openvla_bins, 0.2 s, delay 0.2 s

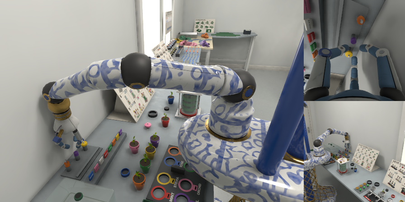R -330 178 755, 1 83 56, -89 -25 37, 32, tips 0 -24 147, 20 11 146, -21 12 146. Base. Camera 602, -2 -88 -48

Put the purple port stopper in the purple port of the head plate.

128 128 128 127 128 128 57 128 128 128 128 128 128 128 128 128 128 128 128
